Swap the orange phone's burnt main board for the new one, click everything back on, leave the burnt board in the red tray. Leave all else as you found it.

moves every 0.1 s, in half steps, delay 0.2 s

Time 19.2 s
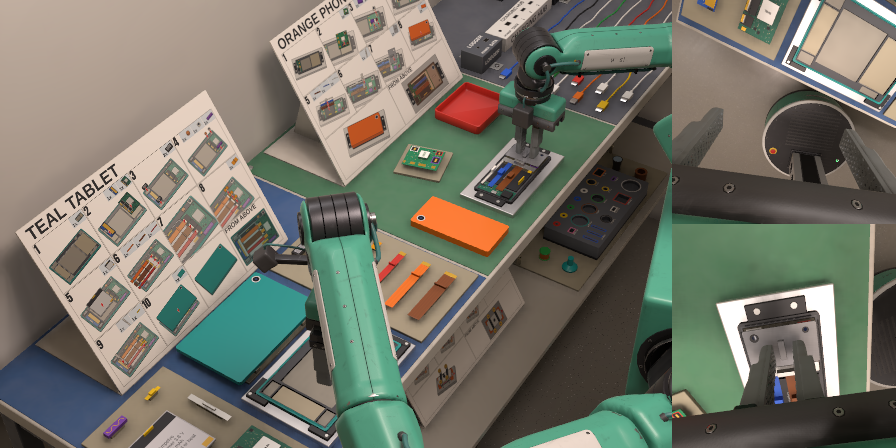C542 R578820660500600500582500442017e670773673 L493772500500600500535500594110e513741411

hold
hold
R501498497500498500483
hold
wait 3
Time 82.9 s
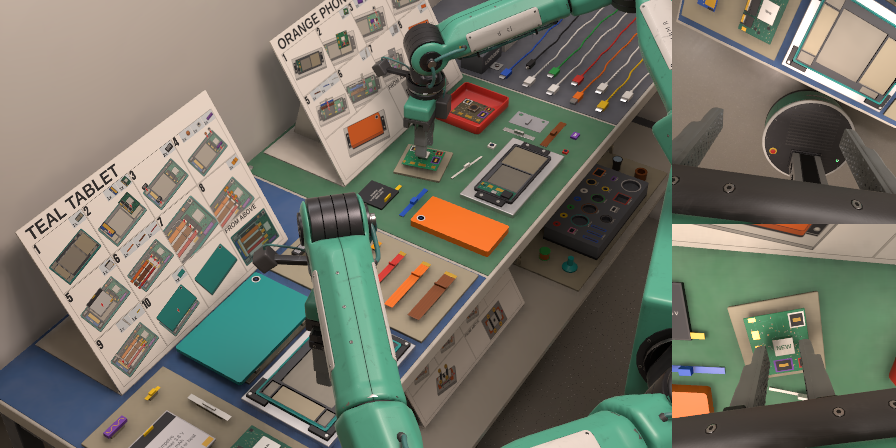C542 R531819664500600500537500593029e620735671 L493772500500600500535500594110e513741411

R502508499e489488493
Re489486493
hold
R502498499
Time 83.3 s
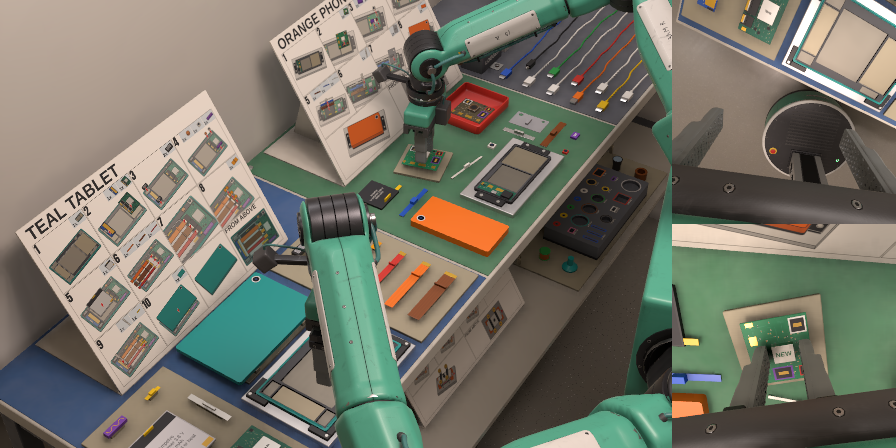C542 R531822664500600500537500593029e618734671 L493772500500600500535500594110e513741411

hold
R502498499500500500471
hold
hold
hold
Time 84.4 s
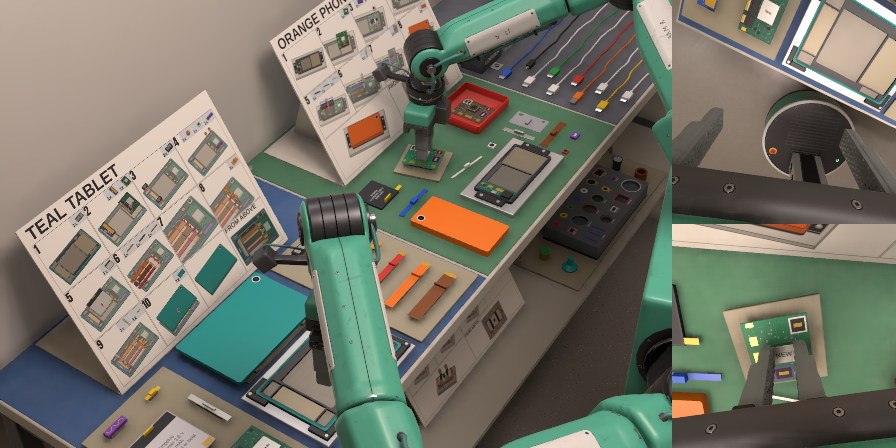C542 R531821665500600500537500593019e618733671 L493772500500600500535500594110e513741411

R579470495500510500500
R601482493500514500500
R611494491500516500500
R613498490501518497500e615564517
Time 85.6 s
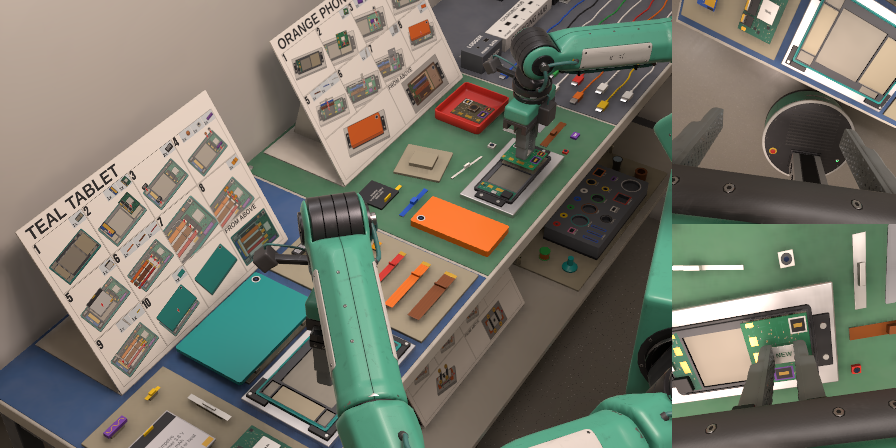C542 R578820660500600499559501581019e670770673 L493772500500600500535500594110e513741411

hold
R502500499
R502504499
R502504499
R502502499
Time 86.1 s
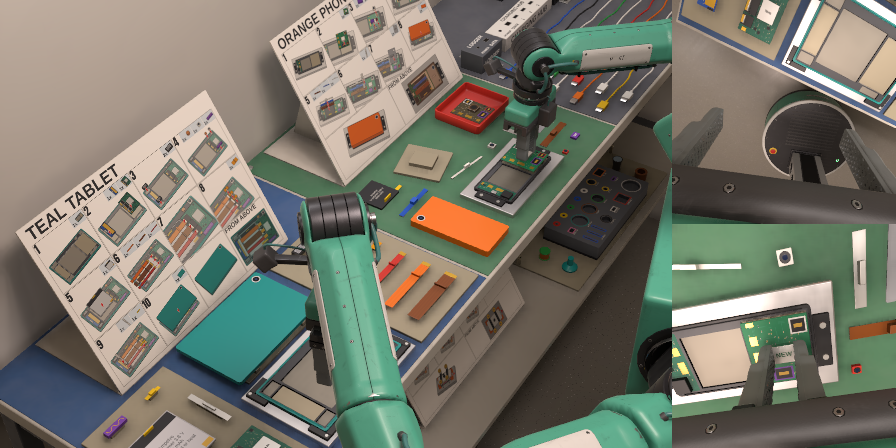C542 R578821660500600500559500581019e670770673 L493772500500600500535500594110e513741411

R502502499
hold
R502500496
R501500497
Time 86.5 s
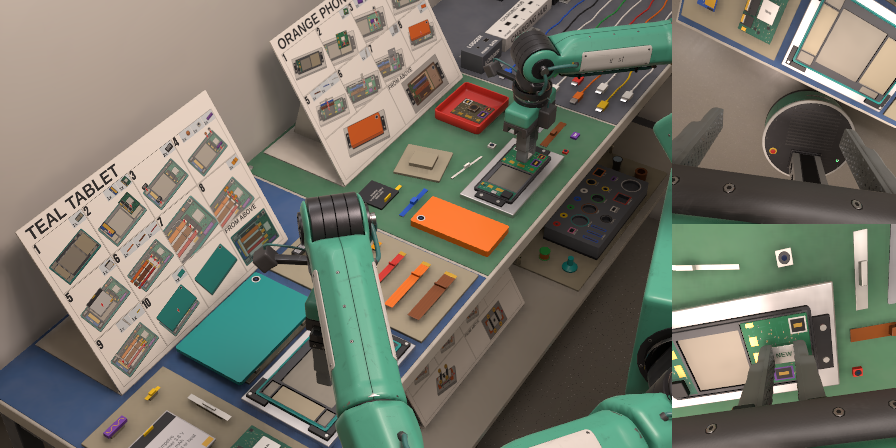C542 R578822660500600500559500581019e670770673 L493772500500600500535500594110e513741411

R502502499
R502502499
hold
hold
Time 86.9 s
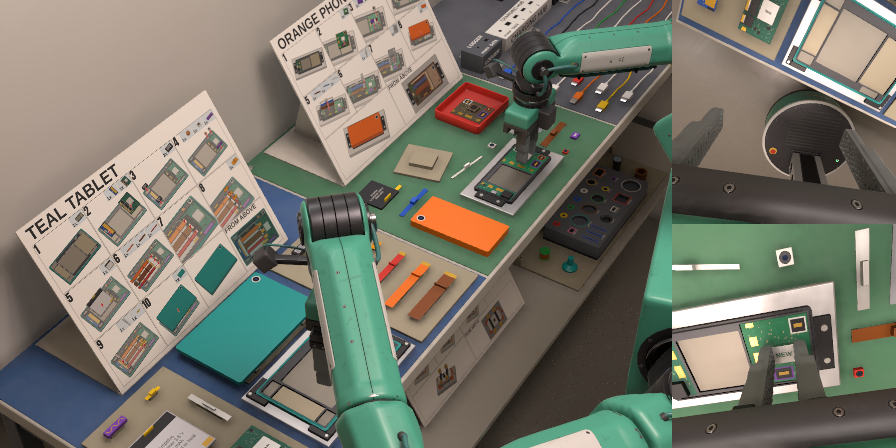C542 R578822660500600499559500581019e670770673 L493772500500600500535500594110e513741411

R502498499500500500500
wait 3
R502498499500500500510
R502498499500500500507
hold
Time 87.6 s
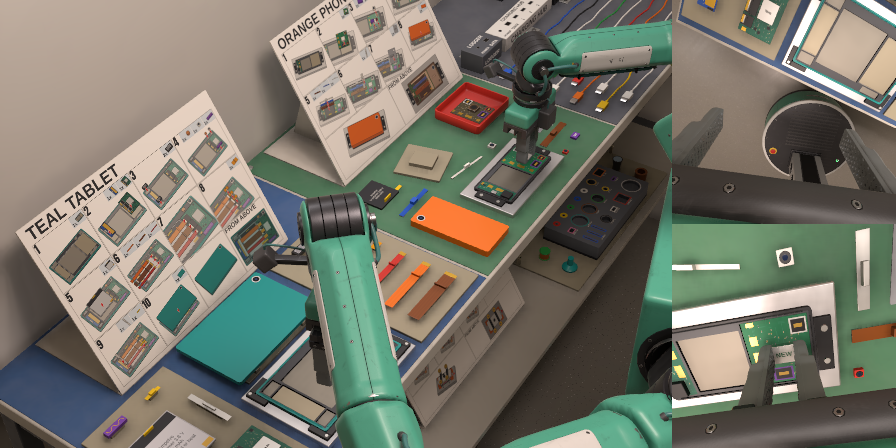C542 R578822660500600499559501581019e670770673 L493772500500600500535500594110e513741411

hold
hold
R502498499503500501500
R503492498
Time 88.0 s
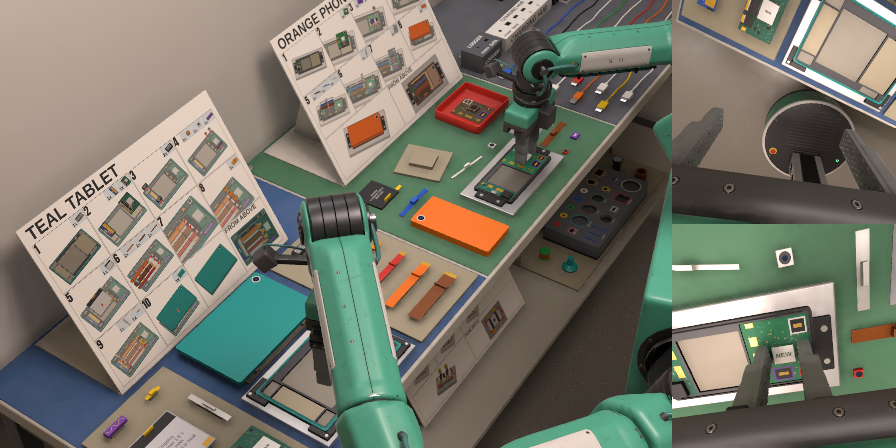C542 R578822660500600499559501581026e670770673 L493772500500600500535500594110e513741411

R502482496
R510472505
R533468524
R558474542
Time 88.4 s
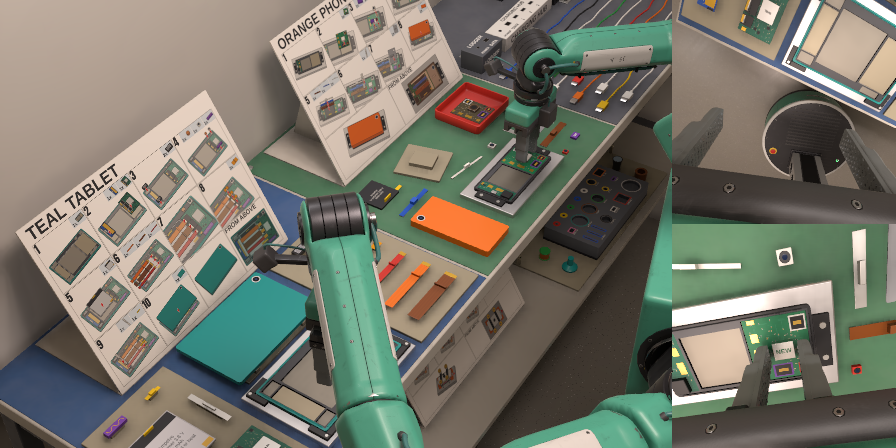C542 R578820660500600500558500581026e670770673 L493772500500600500535500594110e513741411

R575486555e547590465
R584498561e556556461
R585508563502498499500e565528461
R576516557e558510465
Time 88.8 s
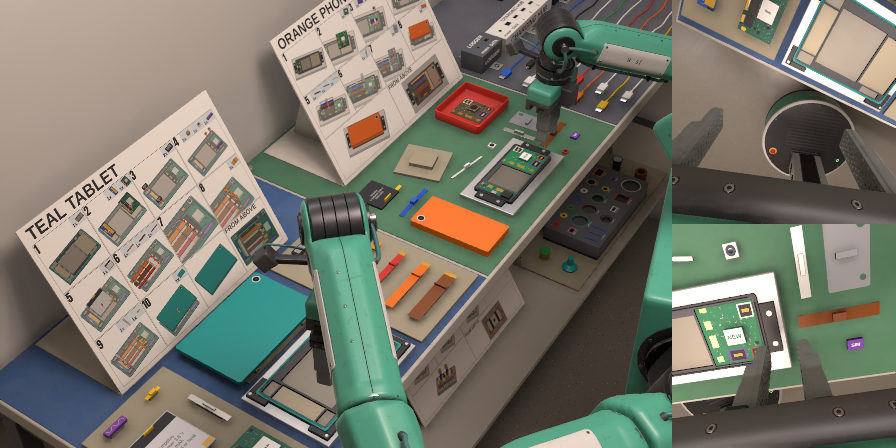C542 R590816669499600500558501581026e677788668 L493772500500600500535500594110e513741411

R554528540e547496474
R530530522e526498484
R512518509
hold
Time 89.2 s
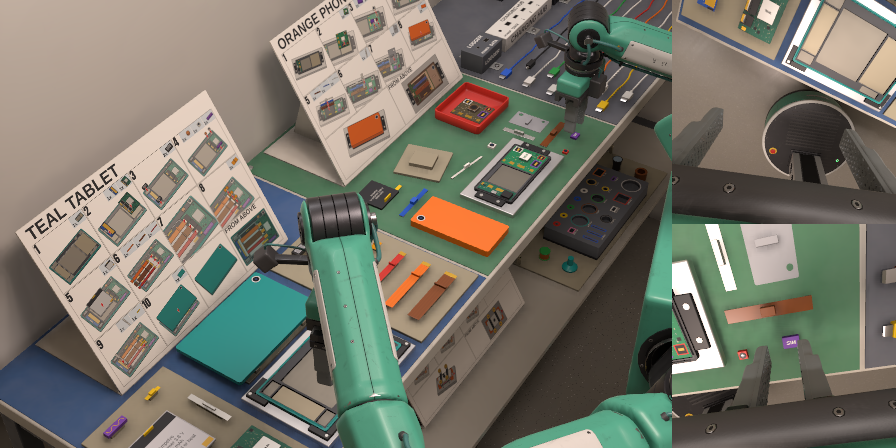C542 R604820680499600500558501582026e690792660 L493772500500600500535500594110e513741411

hold
hold
R501506497
R499514498
R500516500
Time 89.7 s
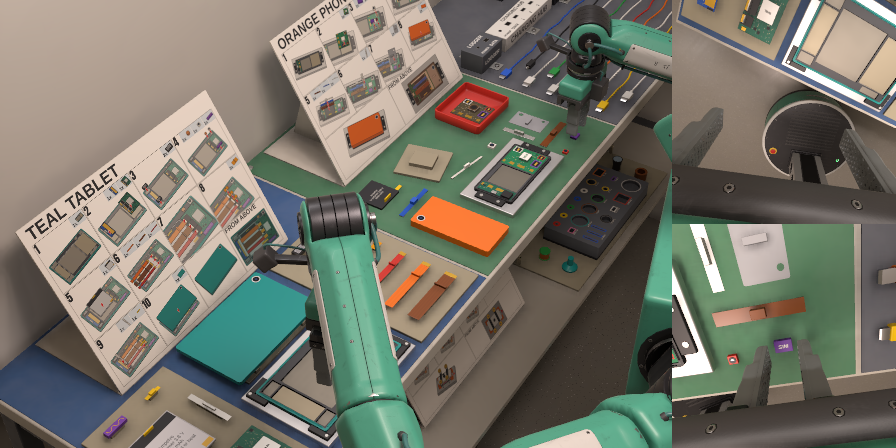C542 R604822680499600500558500582026e691792659 L493772500500600500535500594110e513741411

R500512500
R501506497
R501502497
hold
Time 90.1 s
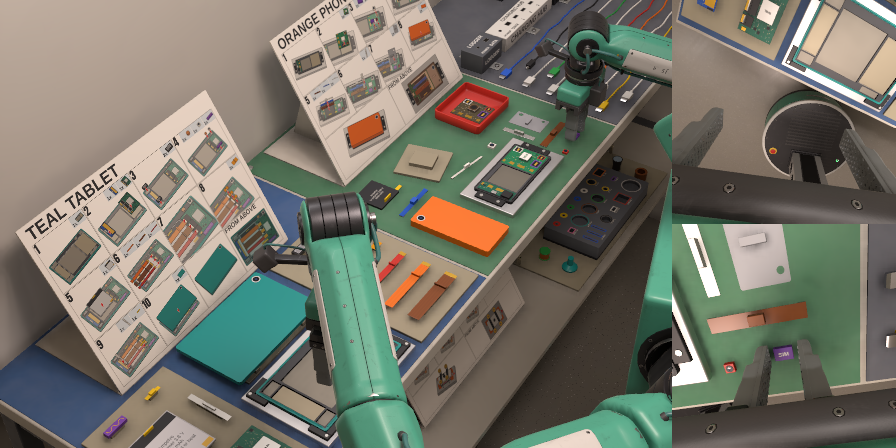C542 R604825681500600500558500582026e692793659 L493772500500600500535500594110e513741411

hold
R502498499500500500497
R502498499500500500496
R501498497500500500497
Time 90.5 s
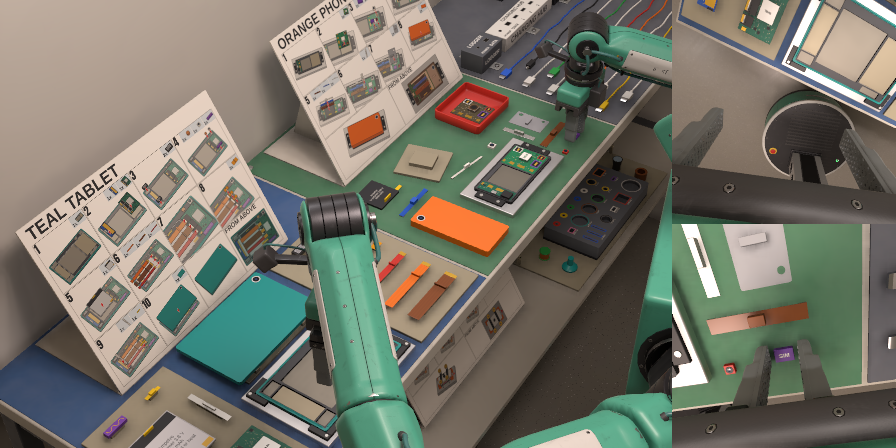C542 R604826680500600500558500582024e692793659 L493772500500600500535500594110e513741411

hold
R501498497500500500497
hold
R502498499500500500497
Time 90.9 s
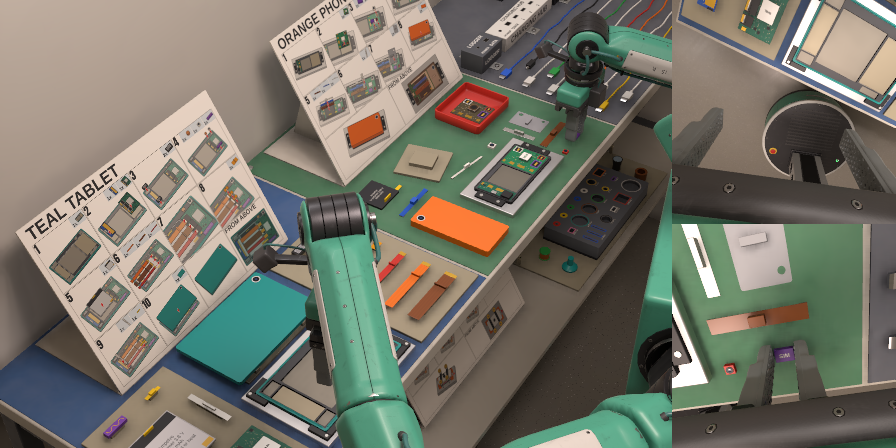C542 R604826680500600500558500582017e692793659 L493772500500600500535500594110e513741411

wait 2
R502498499500500500496
R502494499500500500508
R502484496
R499472494
R486458481
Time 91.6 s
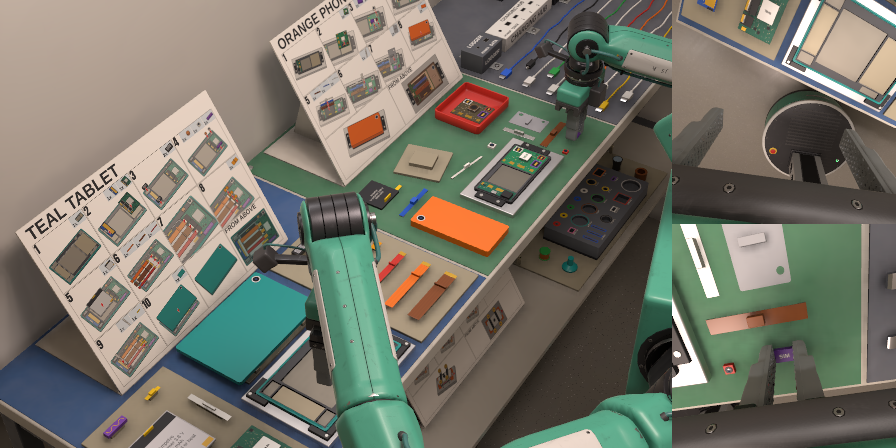C542 R604825681500600500558500582017e691793659 L493772500500600500535500594110e513741411

R471448464
R450460441
R436480424
R428494415
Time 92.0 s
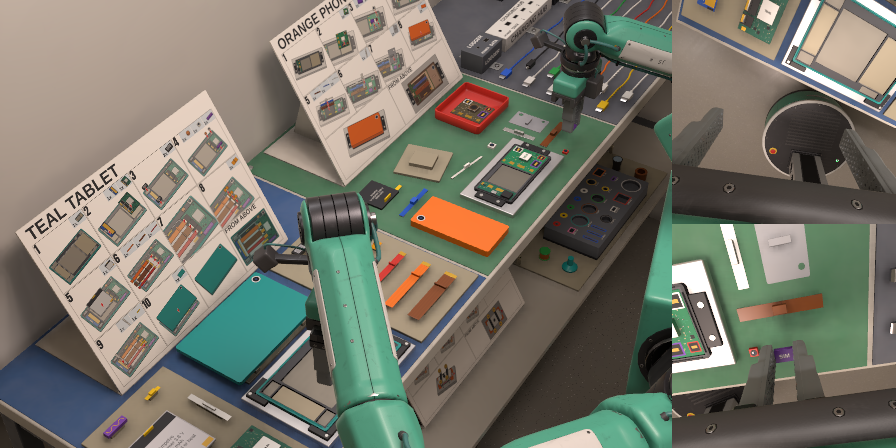C542 R598816674500600500558500582017e686788663 L493772500499600500535500594110e513741411

R431504418
R447518436
R465526458
R485518479498502501500
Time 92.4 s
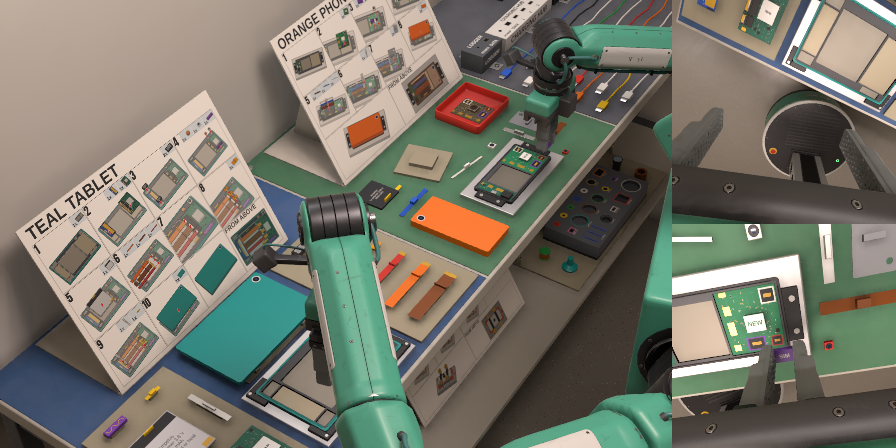C542 R585817659501600501558499582017e677777670 L493772500500600500535500594110e513741411

hold
R501500497
hold
R502498499500500500490
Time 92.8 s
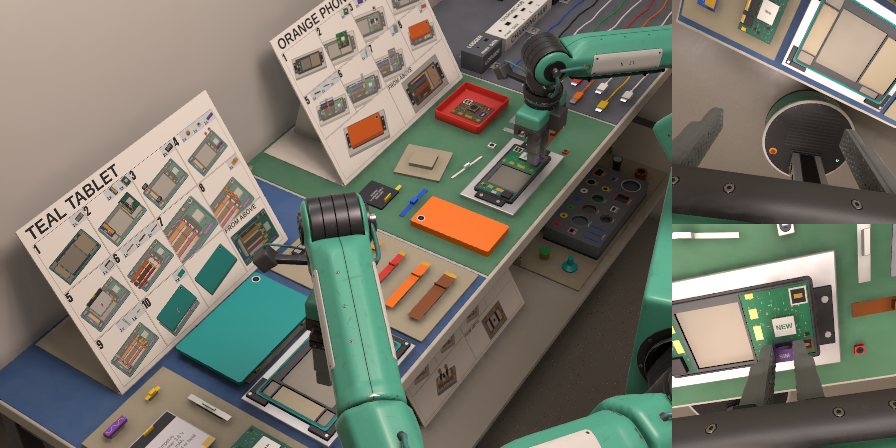C542 R582820656500600500559500581017e673772672 L493772500500600500535500594110e513741411

R502500499
R502504499
R502506499
R502506499
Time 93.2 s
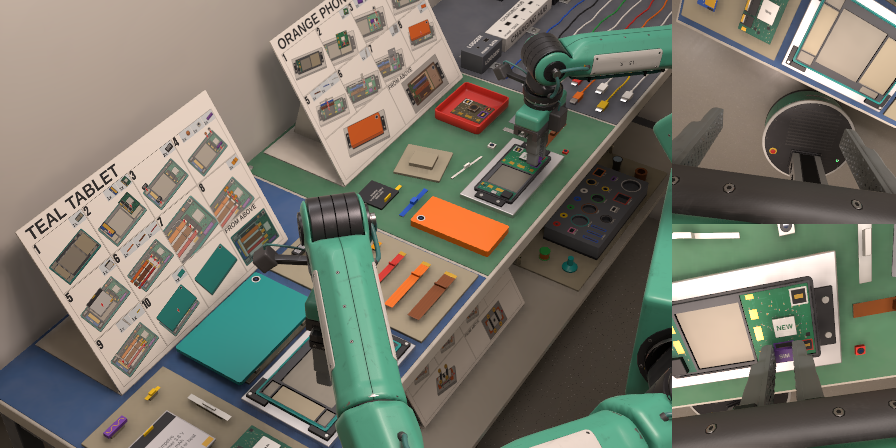C542 R582820656500600500559500581017e673772672 L493772500500600500535500594110e513741411

R502506499
R502508499
R502510499
R502512499
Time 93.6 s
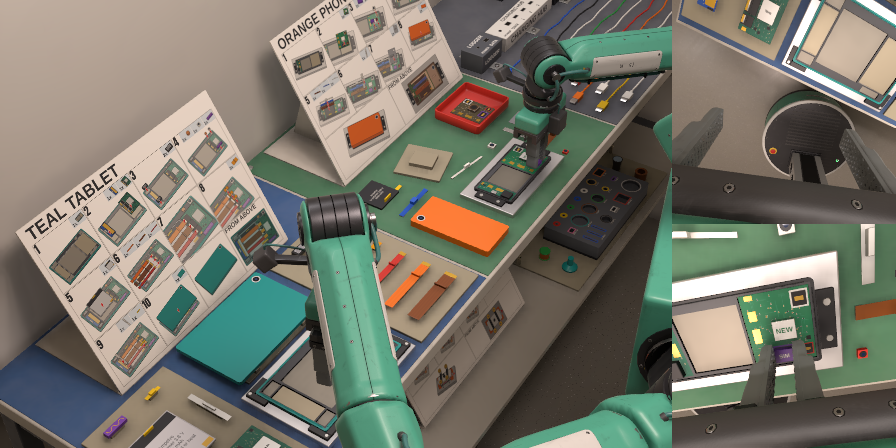C542 R582822656500600500559500581017e673772672 L493772500500600500535500594110e513741411

R502512499500500500500
hold
R502506499
R502502499
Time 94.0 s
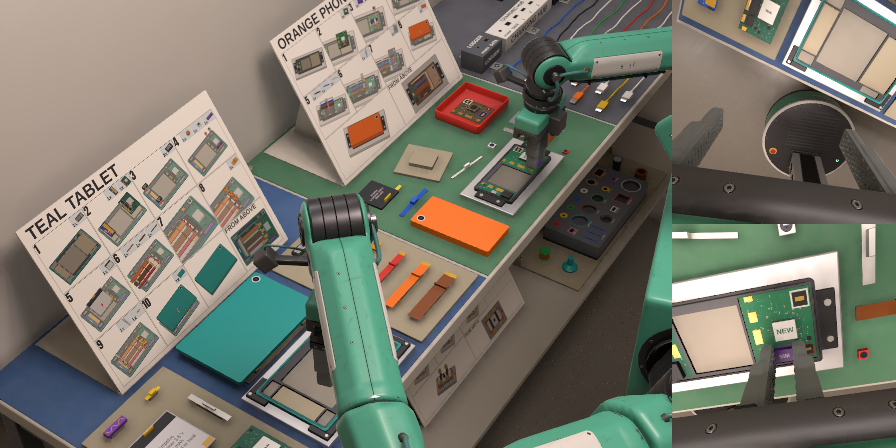C542 R582822656500600500559500581017e673772672 L493772499500600500535500594110e513741411

R502500499
hold
hold
R502500499500500500510
R502500499500500500509
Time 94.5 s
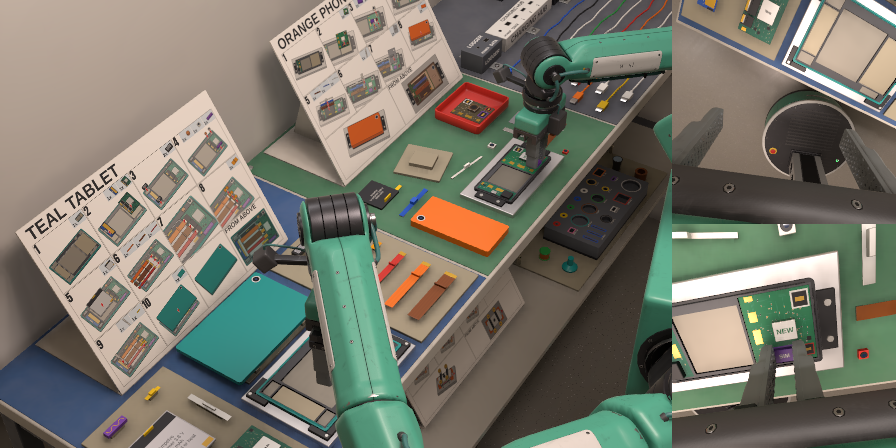C542 R582822656500600500559500581017e673772672 L493772500500600500535500594110e513741411

hold
hold
hold
R502496499
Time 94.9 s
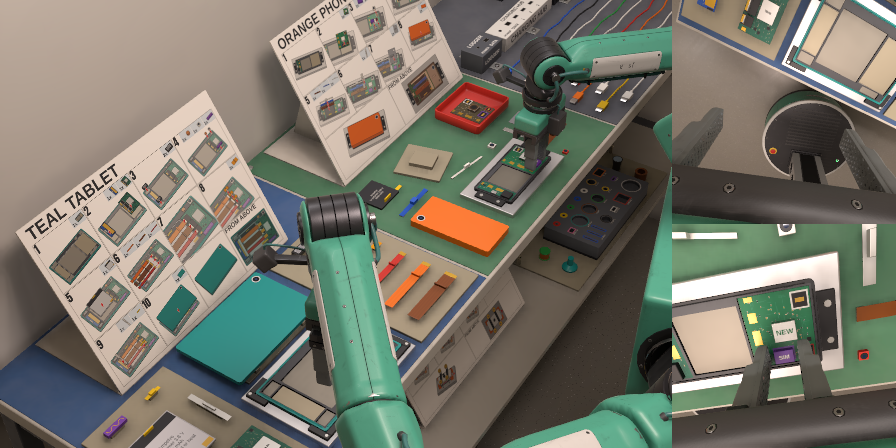C542 R582822656500600500559500581026e673772672 L493772500500600500535500594110e513741411

R502492499
R502482499
R500474500
R485472514
R467474534
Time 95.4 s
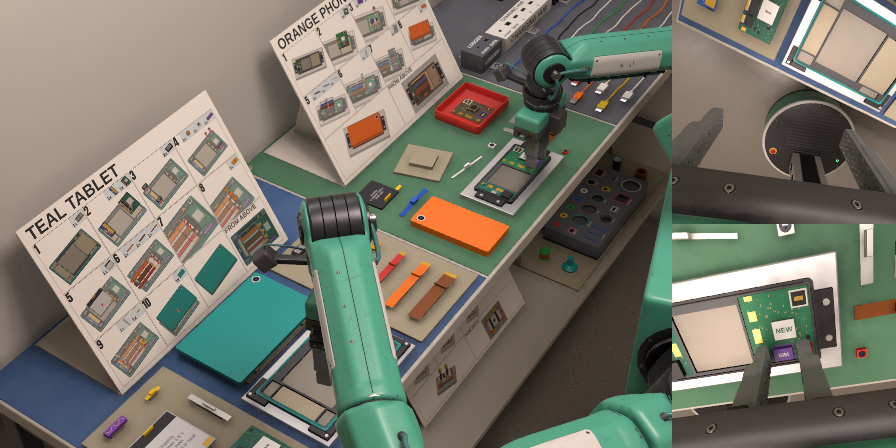C542 R582821656500600500559500581026e673772672 L493772500500600500535500594110e513741411

R452482548
R447492555500498500495
R445504556
R449514554e445458510
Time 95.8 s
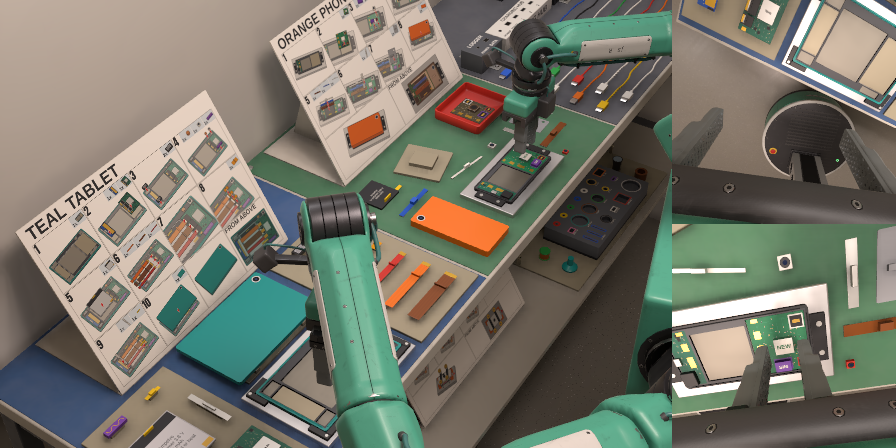C542 R576816662500600499558500581026e668765674 L493772500499600500535500594110e513741411

R463524539e462474507
R480528521
R494518509
hold
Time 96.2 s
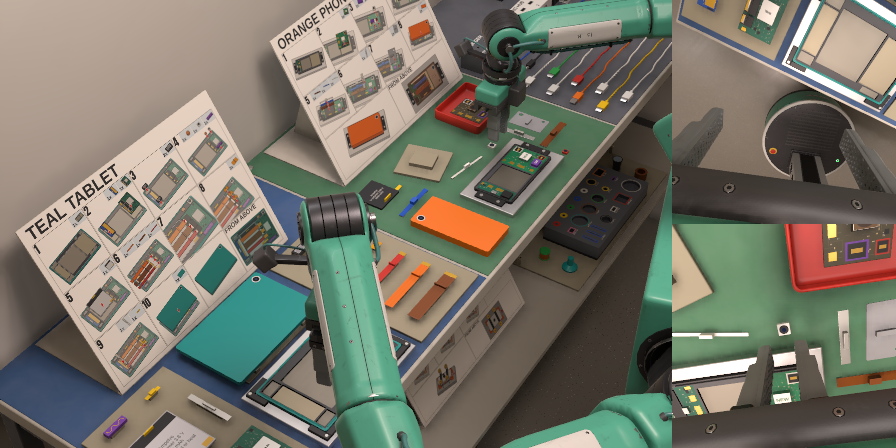C542 R565820674501600499558500582021e657756676 L493772500500600500535500594110e513741411

hold
hold
R501498497
hold
R500498496
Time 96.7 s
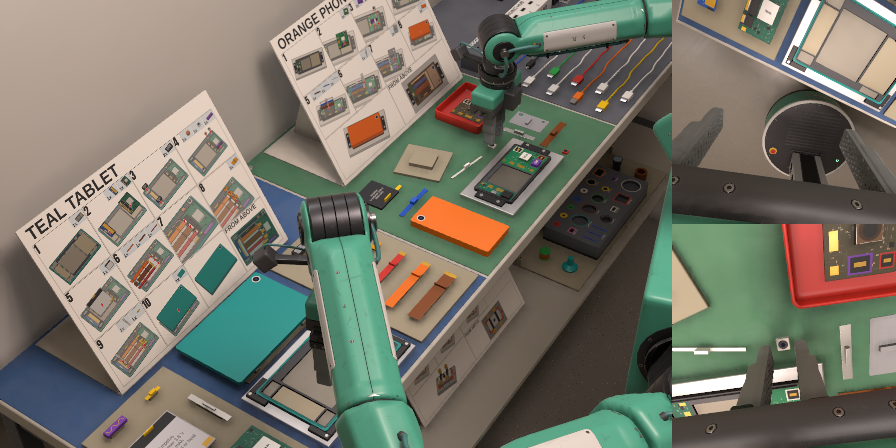C542 R564822675500600500558500582021e657756676 L493772500500600500535500594110e513741411

hold
hold
hold
R502506499
R502514499
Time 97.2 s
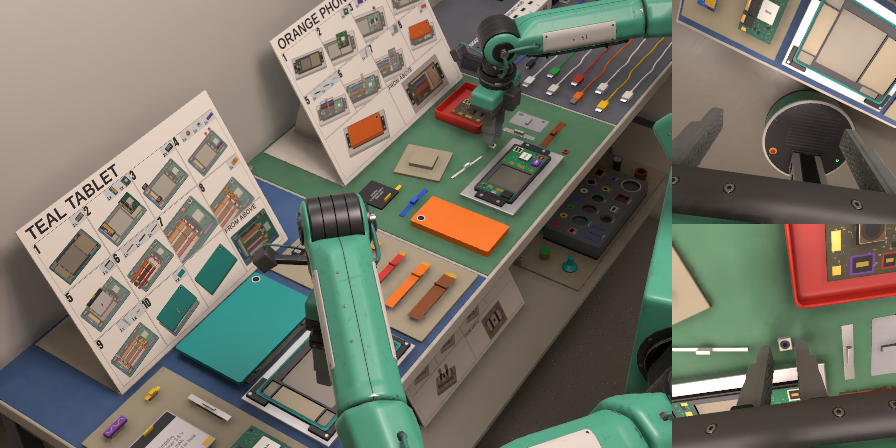C542 R564822674500600500558500582021e656756676 L493772500500600500535500594110e513741411

R502516499
R502512499
R502508499
Re493488500
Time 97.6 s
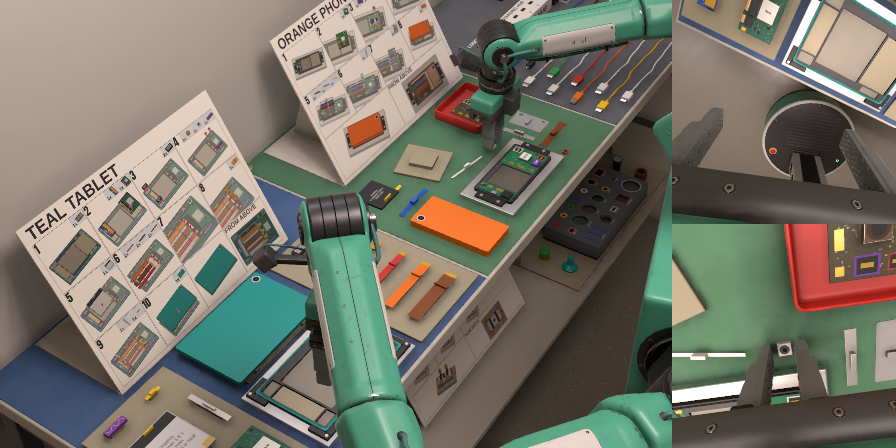C542 R564825675500600500558500582021e656756676 L493772500500600500535500594110e513741411

R501500497
hold
hold
R502498499501500502497
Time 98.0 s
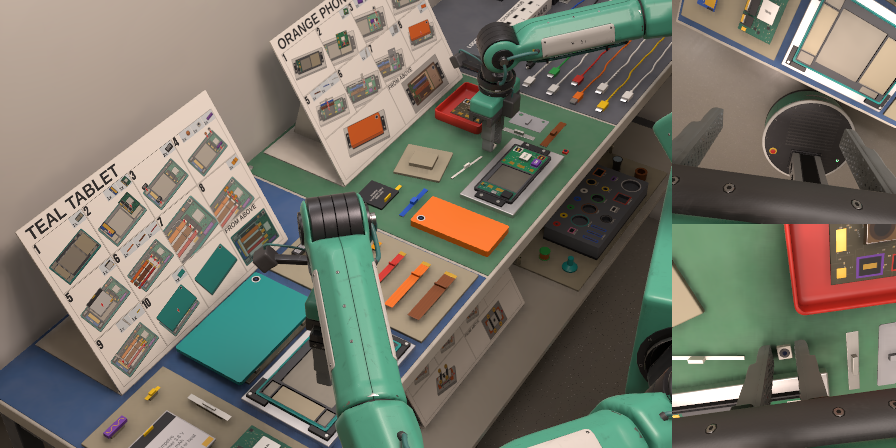C542 R564826675500600500558500582021e656754676 L493772500500600500535500594110e513741411

R502498499501500502496
R502496499500500500497
hold
R501498497502500499497
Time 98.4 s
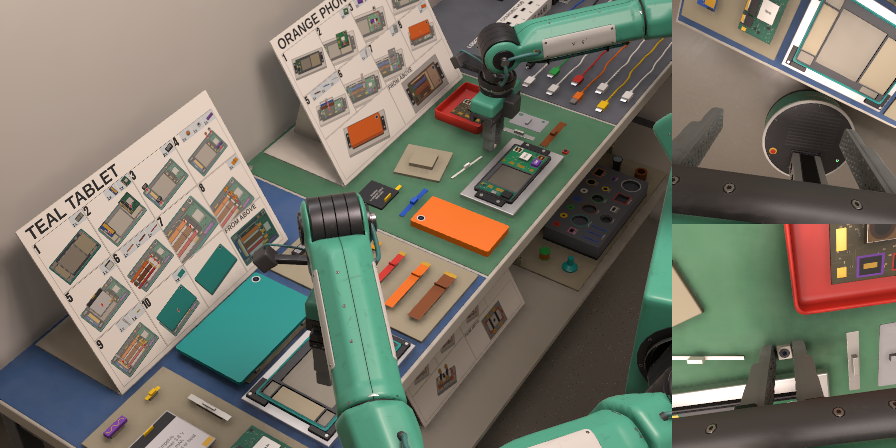C542 R564826675499600500558500582015e656755676 L493772500500600500535500594110e513741411

hold
R502498499500500500497
hold
hold
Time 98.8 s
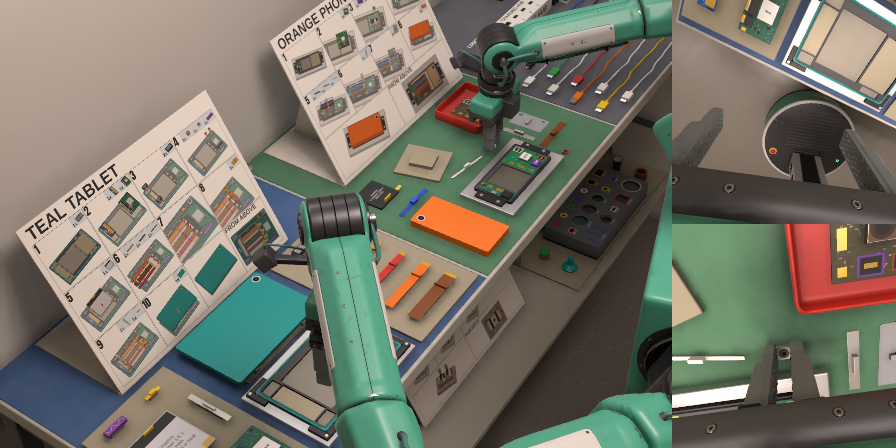C542 R564826674500600500558500582012e656754676 L493772500500600500535500594110e513741411

hold
R501494497
R502484496
R504472495
R512458493
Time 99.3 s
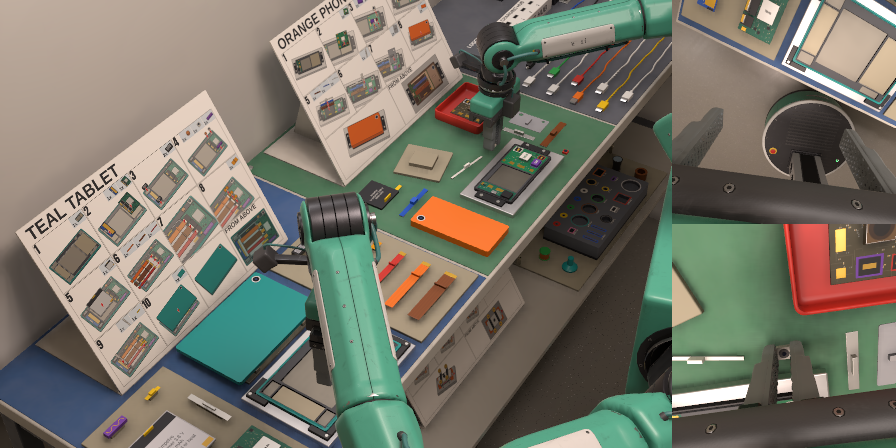C542 R564825675500600500558500581012e656754676 L493772500500600500535500594110e513741411

R521450485
R542462472
R556486461
R549512466
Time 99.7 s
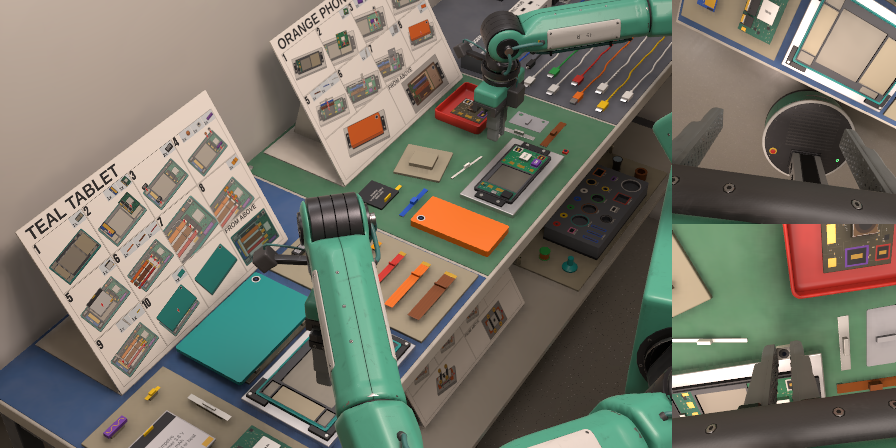C542 R566818673500600500558500581012e659756676 L493772500500600500535500594110e513741411

R530524480
R513518490
hold
R503498498500502500500
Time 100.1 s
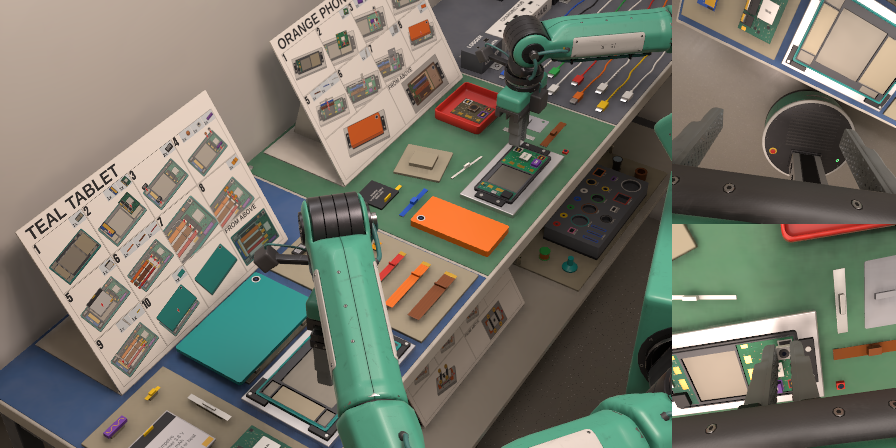C542 R575819667500600500558500582012e668765674 L493771500499600500535500594110e513741411

R502498499
hold
R502498499500500500494
R502502499500500500494
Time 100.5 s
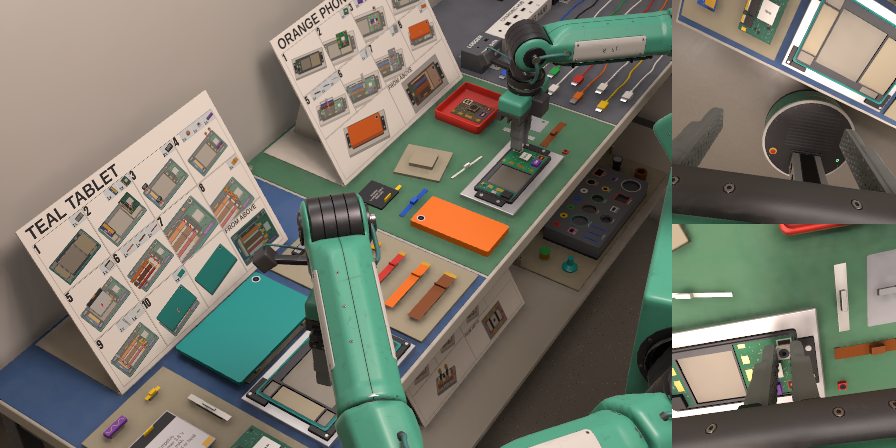C542 R575820667500600500559500581012e668766674 L493772500500600500535500594110e513741411

R502506499500500500494
R502508499
R502506499
R501506497
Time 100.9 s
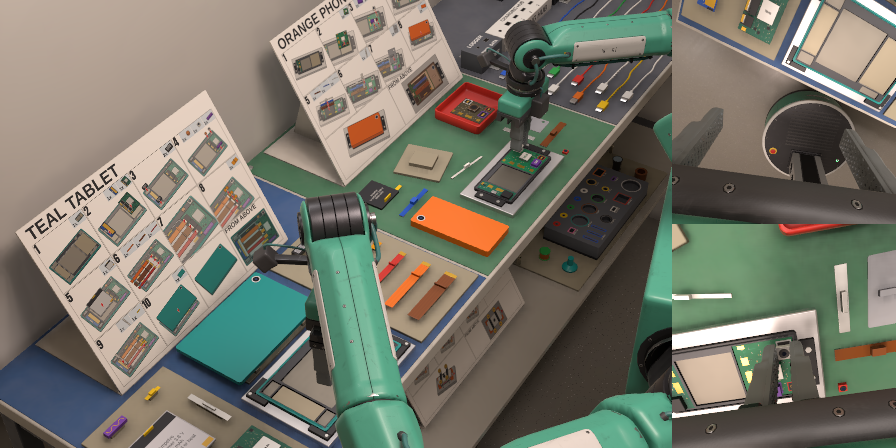C542 R575821667500600500559500581012e668766674 L493772500500600500535500594110e513741411

R501506497
R502510499
R502514499
R502514499500500500500
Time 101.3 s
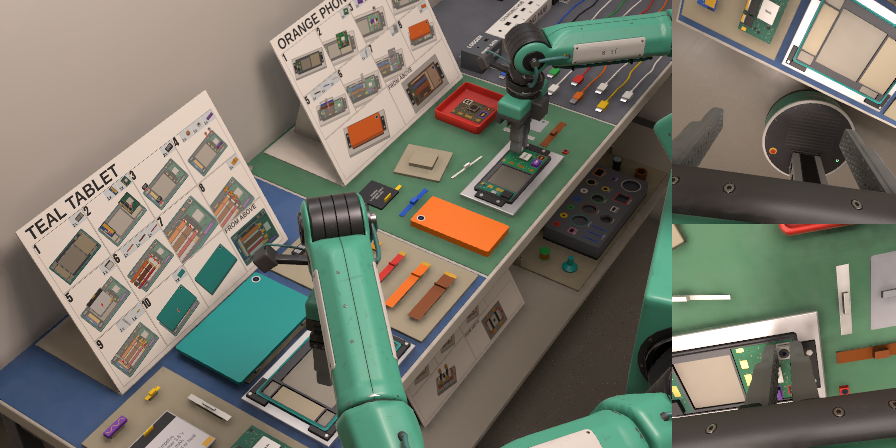C542 R575822667500600500559500581012e668766674 L493772500499600500535500594110e513741411

hold
R502508499
R502502499
hold
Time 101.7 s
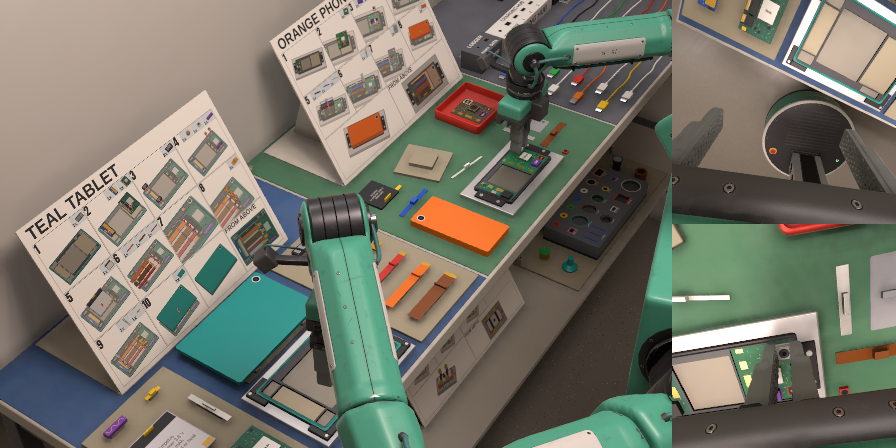C542 R575822667500600501559500581012e668766674 L493772500500600500535500594110e513741411

hold
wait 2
R502498499
hold
hold
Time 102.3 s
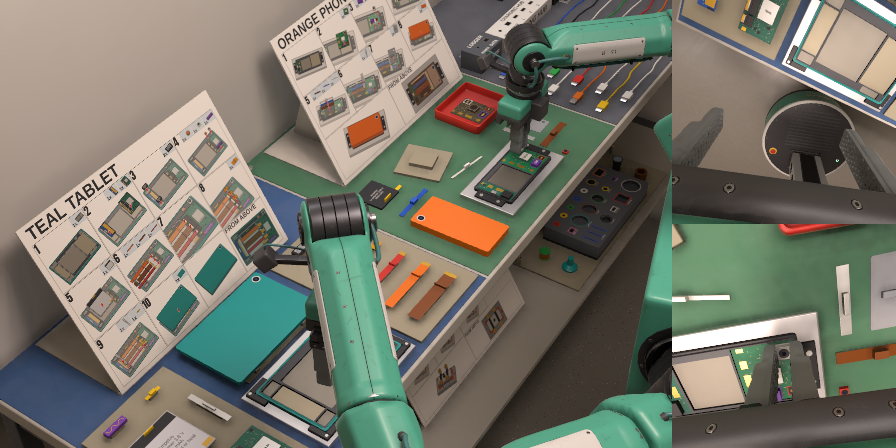C542 R575822667500600500559500581012e668766674 L493772500500600500535500594110e513741411

hold
R502498499500500500510
R502498499500500500506
hold
hold
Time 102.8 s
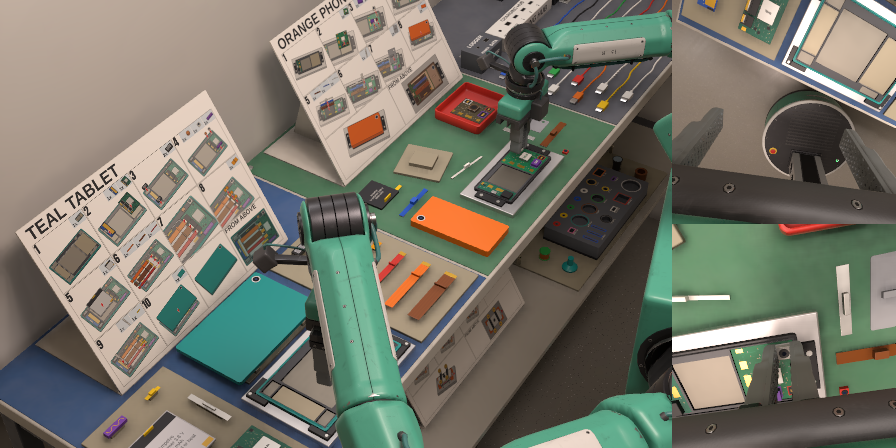C542 R575822667500600500559500581013e668766674 L493772500500600500535500594110e513741411

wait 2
R501496497
R501486497
R503476498
R512472500500512500500
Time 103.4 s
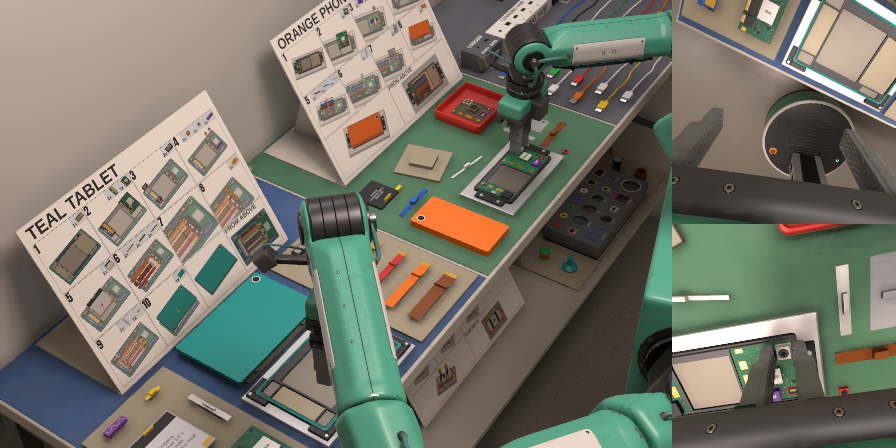C542 R575822667500600500559500581018e668766674 L493772500500600500535500594110e513741411

R525476499500528500500
R536482502501550502500
R544490504501570502500
R549496503500584500500
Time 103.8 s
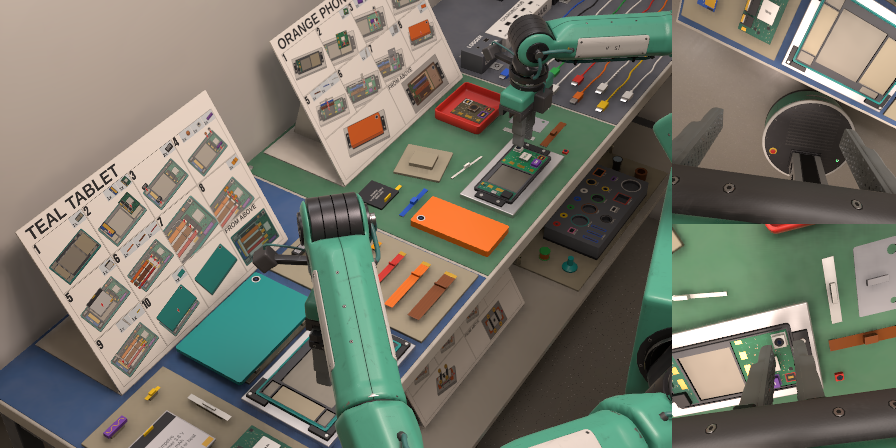C542 R578817667500600500566500575018e670769673 L493772500500600500535500594110e513741411

R549498503498590501500e534550479
R550500505498594501500
R551504504499594498500
R546510503500590500500e532534476
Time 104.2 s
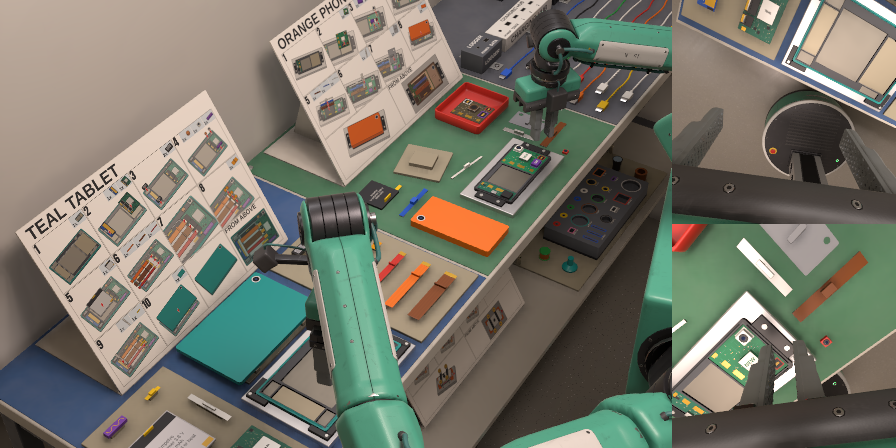C542 R587816668499600500596501528018e678781669 L493772500500600500535500594110e513741411

R542518503500584500500e535520477
R531522500500568500500e526514482
R516520500500550500500
R506512499500528500500
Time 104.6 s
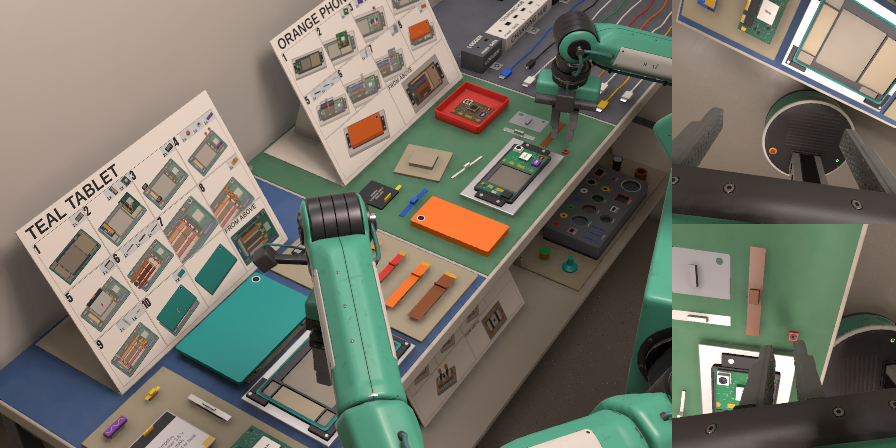C542 R597818669500600500593500463018e686789663 L493772500500600500535500594110e513741411

R502504499
hold
hold
R502506499500500500500
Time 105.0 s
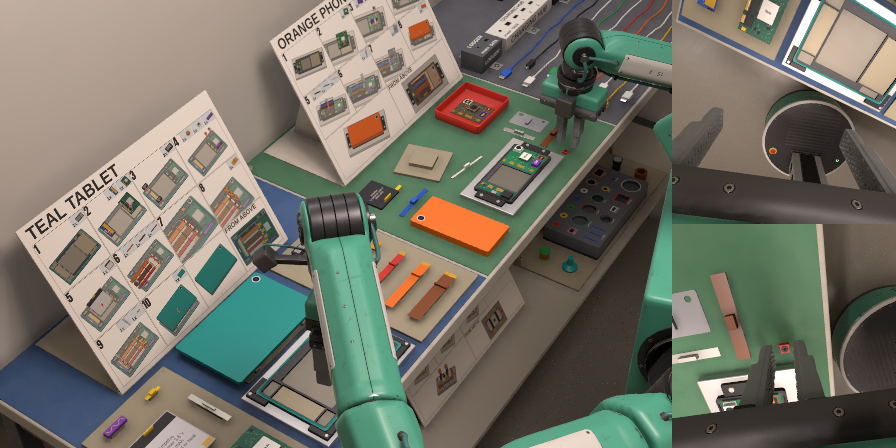C542 R599822669500600500581500442018e688792661 L493772500500600500535500594110e513741411

R502514499
R501516497
R501512497
R501508497
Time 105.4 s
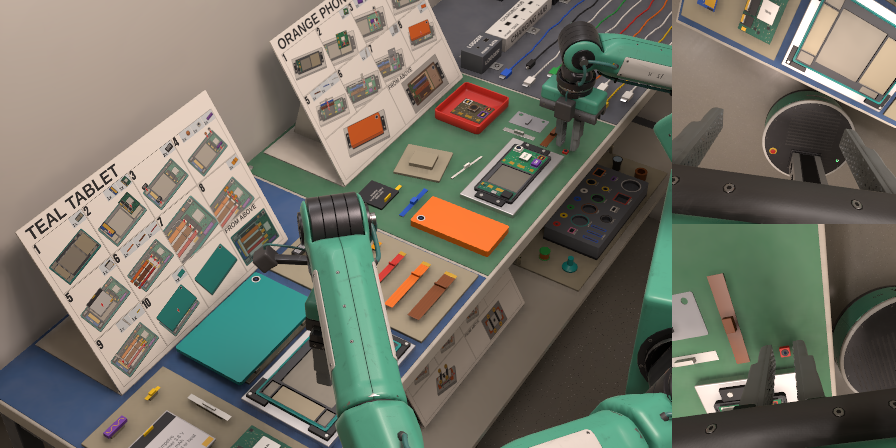C542 R599824669500600500581500442018e688792661 L493772500500600500535500594110e513741411

R502504499
hold
hold
R501498497500500500497
